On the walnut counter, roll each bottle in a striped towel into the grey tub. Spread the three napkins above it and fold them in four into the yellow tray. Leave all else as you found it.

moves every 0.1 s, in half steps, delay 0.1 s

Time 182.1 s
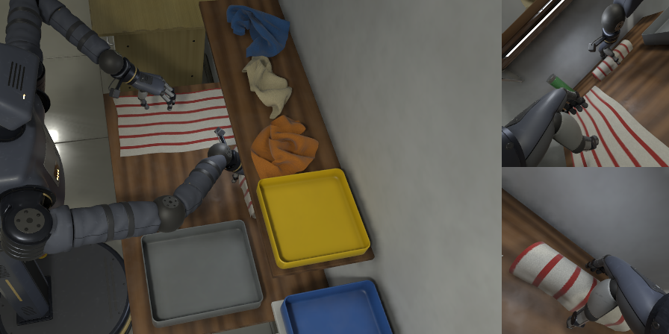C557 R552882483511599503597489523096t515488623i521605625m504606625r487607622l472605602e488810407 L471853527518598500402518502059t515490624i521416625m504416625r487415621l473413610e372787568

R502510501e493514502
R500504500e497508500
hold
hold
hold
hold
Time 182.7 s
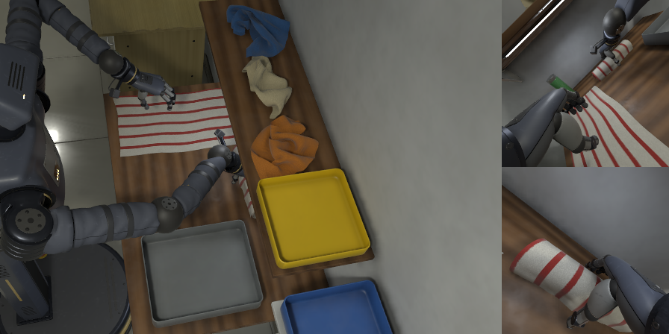C557 R552884483511599503597489523096t515488623i521605625m504606625r487607622l472605602e488812407 L471853527518598500402518502059t515490624i521416625m504416625r487415621l473413610e372788568

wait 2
Rt500503501i500497501m500496500r500497500l500497502
Rr500496500
Rt500504501i500499500m500499500r500499500l500499500
Rt499505501i500497500m500495500r500496500l500497502
Ri500498500r500495500
Ri500501499
Rt500502500i500503498m500498500r500497500l500499501
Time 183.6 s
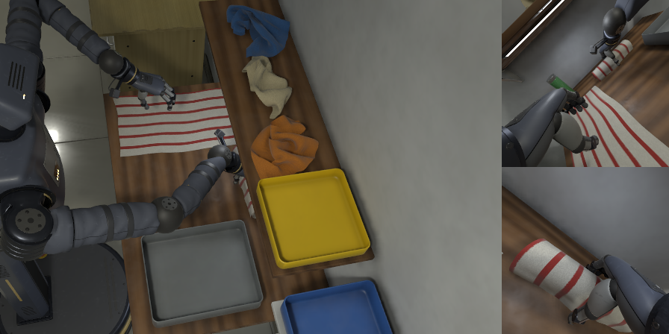C557 R552884483511599503597489523087t515495624i521595627m504599625r487599622l472599605e488812407 L471853527518598500402518502059t515490624i521416625m504416625r487415621l473413610e372788568

Rm500499500r500496500l500498501
Rt500512501i500503499m500497500l500497501
Rt500503500i500505498m500497500
Rt500501500i500501498m500499500r500499500
Rt501513500i500499500m500495500r500498500l500501500
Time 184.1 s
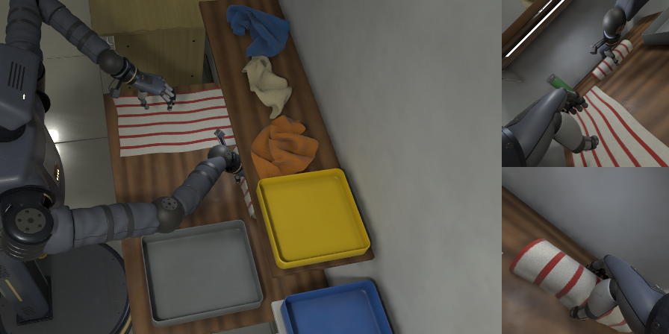C557 R552884483511599503597489523080t515501625i521596627m504595625r487595622l473593608e488812407 L471853527518598500402518502059t515490624i521416625m504416625r487415621l473413610e372788568

Rt500499500i500504498m500499500r500499500l500503499
Ri500501498
Ri500499499m500501500l500501500
Rt500501499i500496499m500497500r500497500l500497501
Rt500501500i500499500m500499500r500495500l500496502
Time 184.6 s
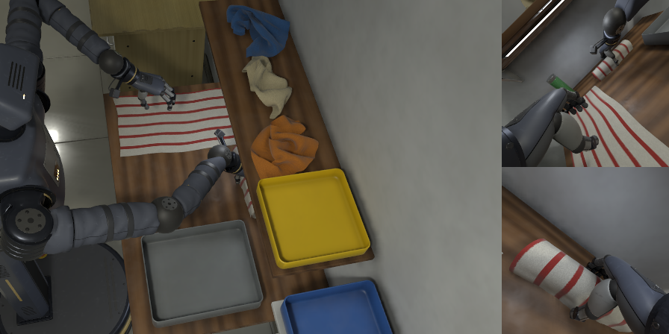C557 R552884483511599503597489523077t515501625i521594625m504593625r487594622l473594607e488812407 L471853527518598500402518502059t515490624i521416625m504416625r487415621l473413610e372788568

Rt501511501i500494501m500496500r500494500l500496502
Rt500501500i500498500m500499500r500498500l500499501
Rt500509500i500494500m500497500r500497500l500497501
Rt501521498i500488500m500494500
Rt502536493i500480499m500489499r500496500l500497500
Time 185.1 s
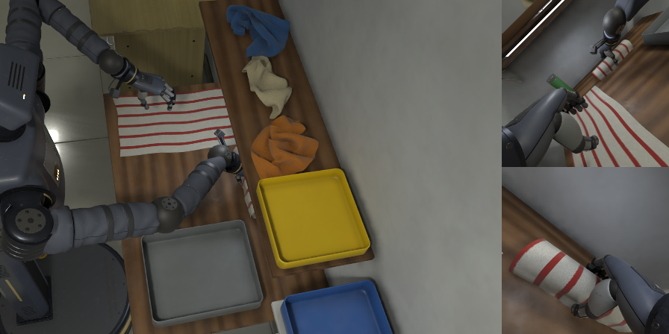C557 R552884483511599503597489523060t515512625i521587626m504589625r488588622l473588610e488812407 L471853527518598500402518502059t515490624i521416625m504416625r487415621l473413610e372788568

Rt502531493i500481498m500488499r500493500l500495500
Rt502534491i500479497m500487498r500492500l500495499
Rt501536490i500478497m500487498r500492500l499502499
Rt501538490i500477497m500487498r500495500
Ri500477497m500486498l499500500
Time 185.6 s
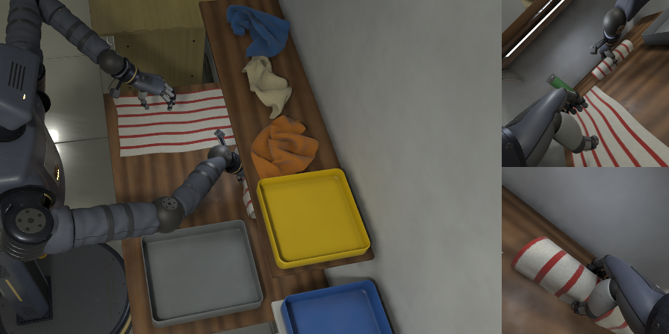C557 R552884483511599503597489523058t517512625i521585625m504585625r487585622l473586609e487812407 L471853527517598500402517502059t515490624i521416625m504416625r487415621l473413610e372788568

Rt501539489i500476497l500498500
Rm501485498
Rl500499500
Rl500499500
Rt502540489
Rl500499500
Rl500499500
R498496499
Rl500498500
hold
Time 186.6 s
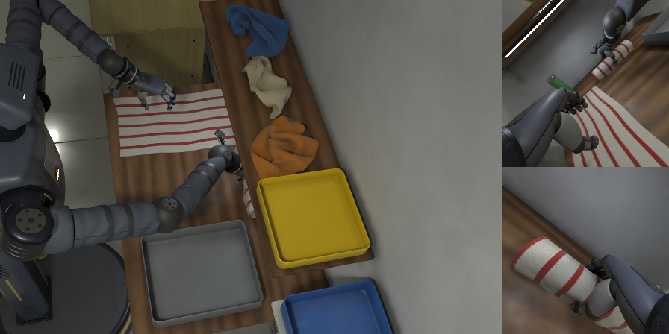C557 R552884483511599503597489523058t517512625i521585625m504585625r487585622l472584609e488812407 L471853527517598500402517502059t515490624i521416625m504416625r487415621l473413610e372788568

Rr500495499
Rl500498500
hold
R498494499l500498500
R498490499r500495500l500498500
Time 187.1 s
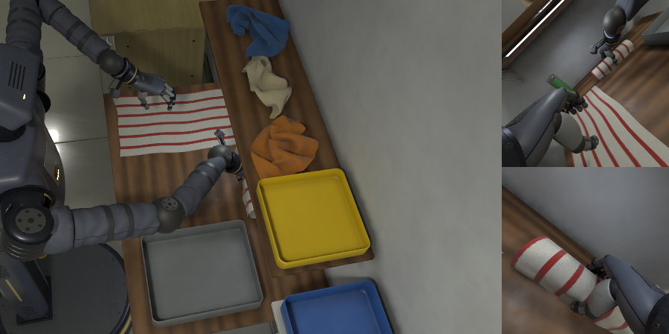C557 R552884483511599503597489523057t518512625i521584625m504584625r487584621l472582609e488812407 L471853527517598500402517502059t515490624i521416625m504416625r487415621l473413610e372788568

R498482499
R496476499499498502500l500497500
R494470498
R494468498
R497470498l500497500
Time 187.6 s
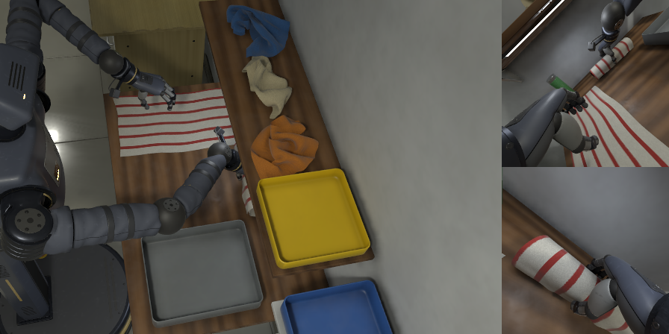C557 R551878482510599502597489524057t519512625i521584625m504584625r487584622l472581609e490809404 L471853527517598500402517502059t515490624i521416625m504416625r487415621l473413610e372788568

R497476498
R498482499l500496500
R498488499
Rr501495500
R498496499l501496501
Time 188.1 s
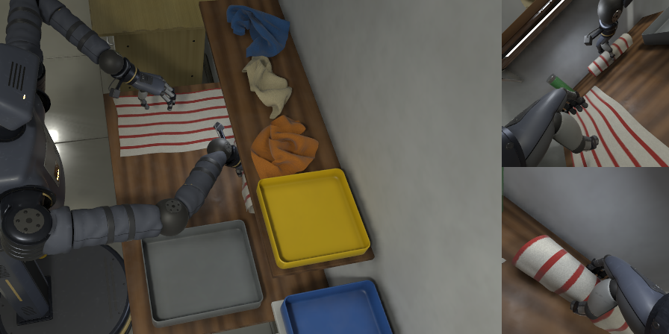C557 R551874482510599502597490524057t519511625i521584625m504584625r487583622l472580609e491807403 L471853527517598500402517502059t515490624i521416625m504416625r487415621l473413610e372788568

hold
Ri500476497
Rl500498500
Ri499476496l500499500
hold
R500500500
hold
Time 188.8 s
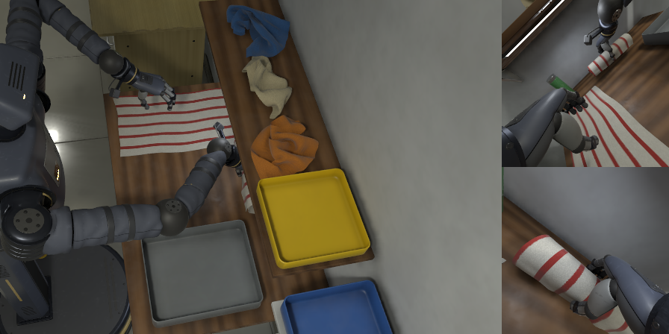C557 R551874482510599502597490524057t520511625i520584625m504584625r488583622l472580609e491807403 L471853527517598500402517502059t515490624i521416625m504416625r487415621l473413610e372788568

hold
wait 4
R494494495
R487490490500502500500
R479484485500506500500
R468480479500510500500
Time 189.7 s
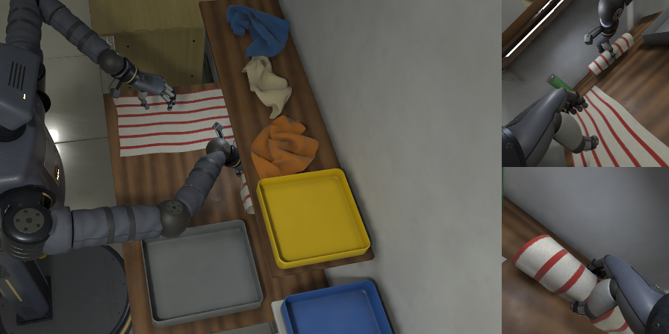C557 R549873481510599502597490523057t520511625i520584625m504584625r488583622l472580609e492806400 L471853527517598500402517502059t515490624i521416625m504416625r487415621l473413610e372788568

R458474469500514500500
R451468462500516500500
R449466455500520500500
R448468449499524502500
R452474447499526502500
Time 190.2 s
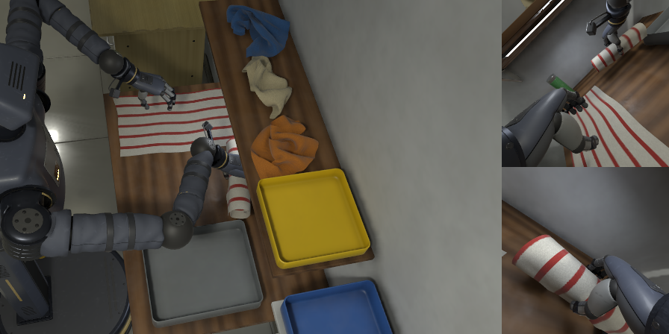C557 R539867473511599501599489510057t520511625i520584625m504584625r488583622l472580609e495803391 L471853527517598500402517502059t515490624i521416625m504416625r487415621l473413610e372788568

R459478445499528502500e504500468
R463484443499530502500
R468488442499532502500
R471488441500532500500
R471488441500534500500e505478484
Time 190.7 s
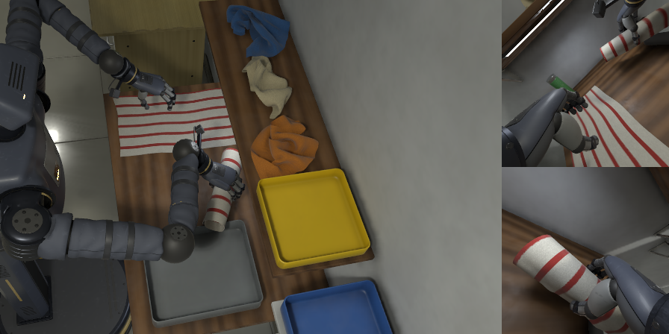C557 R528862458510599499598490484057t520511625i520584625m504584625r488583622l472580609e496802383 L471853527517598500402517502059t515490624i521416625m504416625r487415621l473413610e372788568

R471490441499534502500e507458483
R474490441499532502500e507452490
R475492439499532502500e506452489
R479492437499534502500e504454488
R485492437499534502500r500495499e502454487
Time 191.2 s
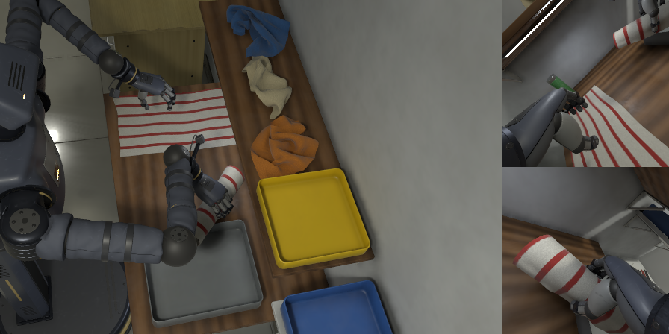C557 R520860441509599496588490453057t520511625i520584625m504584625r488583622l472580609e497791377 L471853527517598500402517502059t515490624i521416625m504416625r487415621l473413610e372788568

R489494437499532502500e502454484
R493496435499532502500e498460479
R495498432499532502500e498476469
R497496433499532502500e496478475
R499496434498534499500e496478475
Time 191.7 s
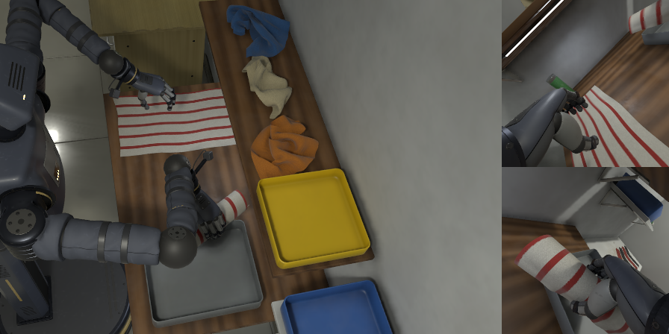C557 R518859423507600493570490430057t520512625i520584625m504584625r487583621l472580609e497782370 L471853527518598500402518502059t515490624i521416625m504416625r487415621l473413610e373787568

R497498433498534499500e495490469
R497496433500532500500e494494458
R498500432499532502500e493486462
R500500433499532502500e492482464
R499500437500530500500e490490463
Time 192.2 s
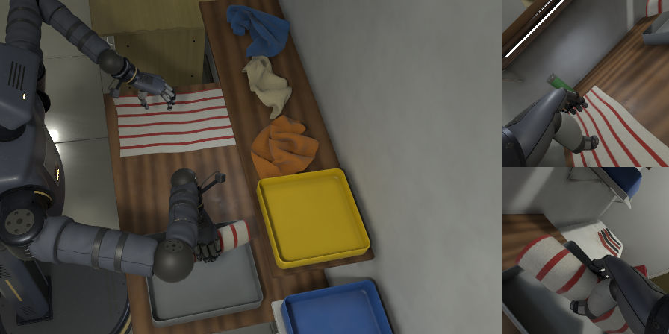C557 R518859405505599491546489412057t519512625i520584625m504583625r487583621l472580609e495779360 L471853526518598500402518502059t515490624i521416625m504416625r487415621l473413610e373787568

R498504442500528500500e490498463
R498510449499522502500
R500514456500518500500
R501522466500512500500
R502524474500508500500
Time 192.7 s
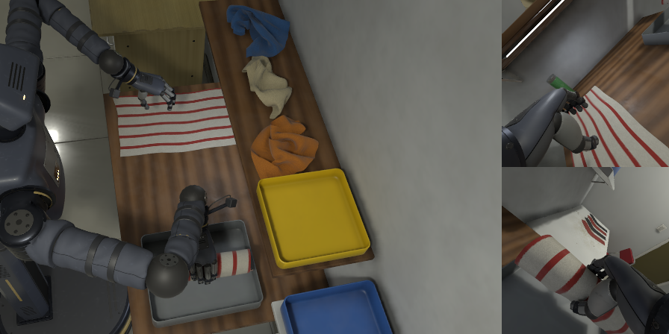C557 R518862391503599490526490404057t519512625i520584625m504583625r487582621l472580609e493780352 L471853526518598500402518502059t515490624i521416625m504416625r487415621l473413610e372788568

R503522482
R503518490
R502512494
R501508496
R500502497
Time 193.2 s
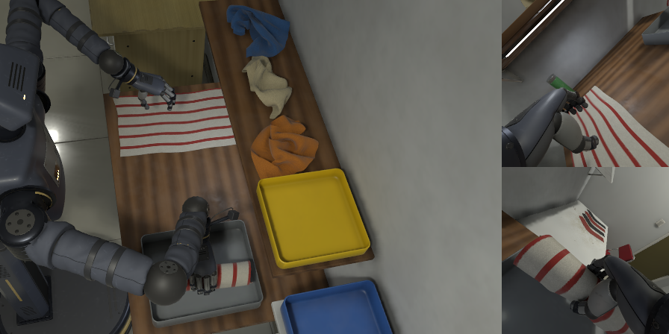C557 R518867388502599490524490403057t519512625i520584625m504583625r487582621l472580609e493782351 L471853526518598500402517502059t515490624i521416625m504416625r487415621l473413610e372788568

hold
hold
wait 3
R499502502498500499500
R499506502496498499500
R497514500496496499500
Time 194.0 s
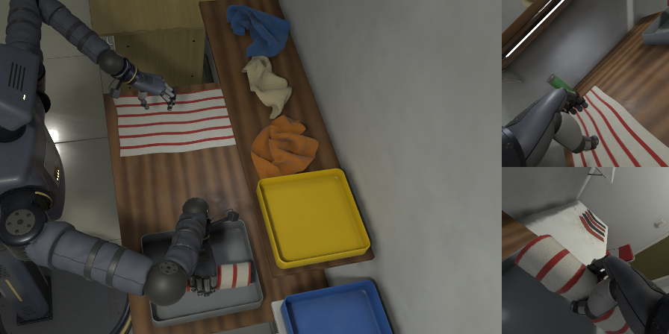C557 R518868387503599489524489404057t519512625i520584625m504583625r487582621l472580609e493783352 L471853526518598500402517502059t515490624i521416625m504416625r487415621l473413610e372788568

R498520499494496498500
R498528499491494498500
R497532500490492497500
R497530500490494497500
R499526502491494496500
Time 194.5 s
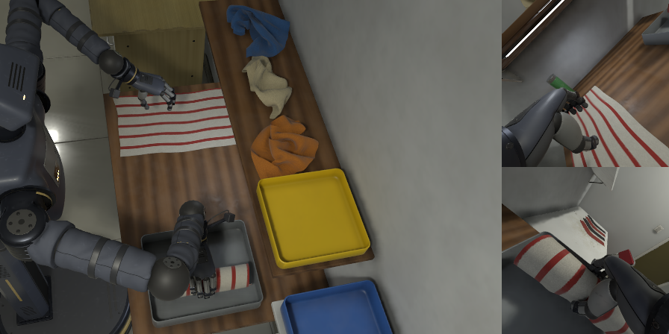C557 R518875387505598482529482406057t519512625i520584625m504583625r487582621l472580609e495788357 L471853526517598500402517502059t515490624i521416625m504416625r487415621l473413610e372788568

R500516500494496498500
R497510500
R498502499498500499500
hold
hold
